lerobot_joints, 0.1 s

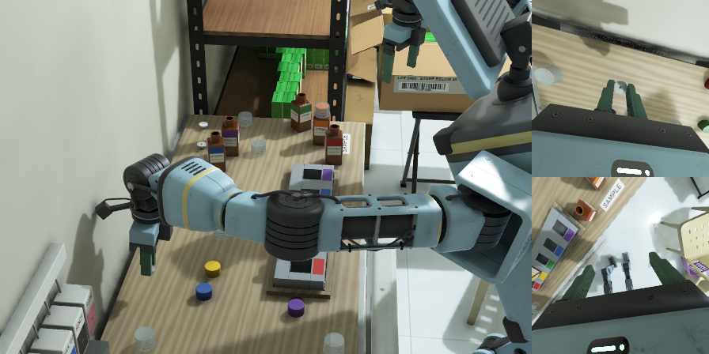R joints 150 38 -93 104 -65 99 -109, 456 -168 269, 5 0 -100, -6 -100 0, 96. L joints 130 54 -107 56 97 -83 31, 608 539 81, 7 6 -100, 50 -87 -1, 22. Torso joints 384. Base. Camera -324 1384 1102, 50 -67 -55, -80 -60 -1
{"right_j1.pos": 150.3, "right_j2.pos": 38.5, "right_j3.pos": -92.9, "right_j4.pos": 104.4, "right_j5.pos": -64.6, "right_j6.pos": 98.8, "right_j7.pos": -109.2, "right_grip.pos": 87, "left_j1.pos": 130.0, "left_j2.pos": 53.9, "left_j3.pos": -107.4, "left_j4.pos": 56.4, "left_j5.pos": 96.7, "left_j6.pos": -82.8, "left_j7.pos": 31.5, "left_grip.pos": 20, "t1.pos": 384.4, "forward.pos": 0.0, "left.pos": 0.0, "turn_left.pos": 0.0}

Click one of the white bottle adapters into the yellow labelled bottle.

{"right_j1.pos": 147.3, "right_j2.pos": 34.8, "right_j3.pos": -95.8, "right_j4.pos": 95.8, "right_j5.pos": -72.0, "right_j6.pos": 95.5, "right_j7.pos": -111.9, "right_grip.pos": 82, "left_j1.pos": 135.6, "left_j2.pos": 58.1, "left_j3.pos": -108.0, "left_j4.pos": 71.4, "left_j5.pos": 95.6, "left_j6.pos": -86.4, "left_j7.pos": 41.9, "left_grip.pos": 11, "t1.pos": 384.6, "forward.pos": -0.1, "left.pos": -0.2, "turn_left.pos": 0.0}
